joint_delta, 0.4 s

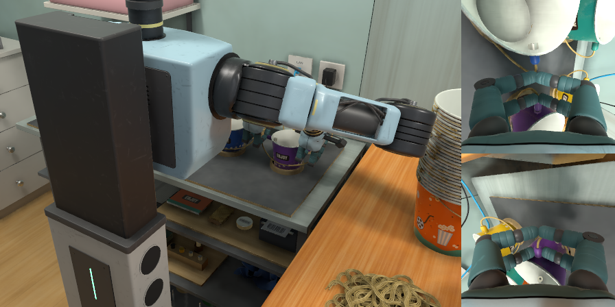R joints 64 57 -89 114 -138 58 72, 511 -189 70, 50 11 -86, -87 6 -50, 0, tips 19 -6 108, 19 7 108, -19 12 109, -19 -12 109. L joints 65 11 -90 90 -147 86 80, 516 -15 78, 53 9 -84, 85 -7 53, 0, tips 19 3 110, 19 -8 112, -19 -7 109, -19 7 110. Torso joints 646. Base. Camera -574 -552 707, 75 44 -50, 51 -86 1

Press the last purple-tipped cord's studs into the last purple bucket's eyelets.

R500494500498499504503500t500501499i500499499m500497499r500503499 L500494500496501501500500t500490491i500518484m500514488r500486488 B500500500
